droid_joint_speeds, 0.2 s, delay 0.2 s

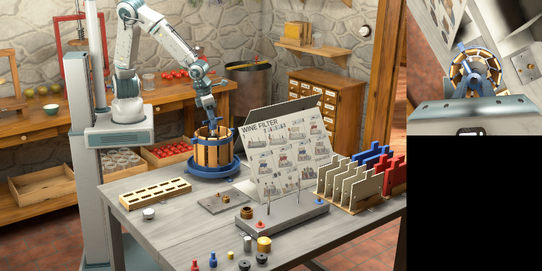R joints 78 21 45 123 -12 31 -31, 418 -253 223, 23 1 -97, 7 -100 1, 31. Torso joints 602. Base. Camera 200 -2069 882, 9 93 -37, 99 -11 -2

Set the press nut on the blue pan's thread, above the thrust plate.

[-0.11, 0.09, -0.11, -0.04, -0.10, 0.00, 0.07, 0.81, 0.000, 0.000, 0.000, 0.00]
